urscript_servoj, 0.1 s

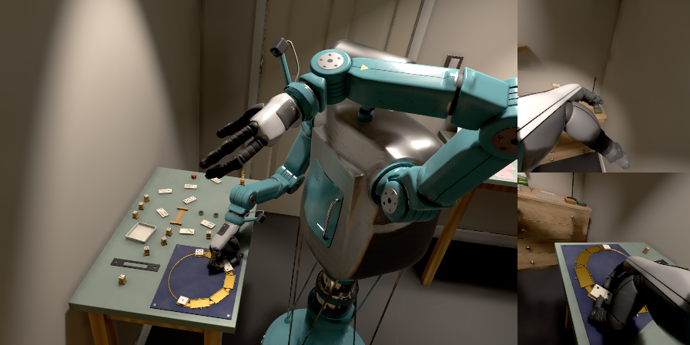R joints 12 15 -36 111 22 -65 27, 395 -11 6, -14 36 -92, 94 35 0, 11, tips 18 28 106, 18 63 107, 6 44 65. L joints 9 146 31 116 91 -64 147, 492 276 583, 77 -25 -59, -33 -94 -3, 96, tips 15 12 123, 21 -106 124, 4 -106 125. Torso joints 319. Base. Camera 584 786 863, -26 -81 -52, -96 25 9
servoj([0.2181, 0.2616, -0.6209, 1.9454, 0.3845, -1.1312, 0.4709]) # right
rq_move(227) # right
set_thumb([0.018, 0.028, 0.106]) # right
set_index([0.018, 0.063, 0.107]) # right
set_middle([0.006, 0.044, 0.065]) # right
servoj([0.1601, 2.5536, 0.5393, 2.0262, 1.5855, -1.1224, 2.5589]) # left
rq_move(0) # left
set_thumb([0.015, 0.012, 0.123]) # left
set_index([0.021, -0.106, 0.124]) # left
set_middle([0.004, -0.106, 0.125]) # left
set_torso([0.319])
set_base([0.000, 0.000, 0.0000])

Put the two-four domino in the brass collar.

servoj([0.1963, 0.2756, -0.6127, 1.9483, 0.3973, -1.0813, 0.4579]) # right
rq_move(236) # right
set_thumb([0.017, 0.029, 0.105]) # right
set_index([0.018, 0.060, 0.106]) # right
set_base([0.000, 0.000, -0.0002])
